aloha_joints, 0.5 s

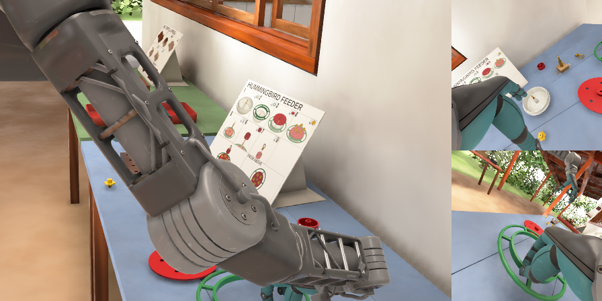R joints 31 28 -55 61 98 -73 -108, 423 -130 48, -9 21 -97, -41 88 23, 0, tips 16 40 124, 17 56 125, 6 53 125, -10 41 57. L joints -66 44 27 143 26 -46 29, 278 366 229, 0 0 -100, -100 0 0, 96, tips 15 12 123, 23 -106 124, 6 -106 125, -10 -41 66. Torso joints 552. Base. Camera 37 -901 640, 32 89 -32, 95 -32 6
[-1.151, 0.765, 0.479, 2.491, 0.449, -0.800, 0.508, 1.00, 0.015, 0.012, 0.123, 0.023, -0.106, 0.124, 0.006, -0.106, 0.125, -0.010, -0.041, 0.066, 0.534, 0.484, -0.964, 1.062, 1.711, -1.282, -1.885, 0.00, 0.016, 0.040, 0.124, 0.017, 0.056, 0.125, 0.006, 0.053, 0.125, -0.010, 0.041, 0.057, 0.552, 0.000, 0.000, 0.000]

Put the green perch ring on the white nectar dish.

[-1.151, 0.765, 0.479, 2.490, 0.448, -0.800, 0.508, 1.00, 0.015, 0.012, 0.123, 0.023, -0.106, 0.124, 0.005, -0.106, 0.125, -0.010, -0.040, 0.066, 0.560, 0.660, -0.937, 1.429, 1.751, -1.316, -1.624, 0.00, 0.017, 0.071, 0.108, 0.020, 0.039, 0.118, 0.004, 0.036, 0.115, -0.010, 0.043, 0.056, 0.553, 0.000, 0.000, 0.000]
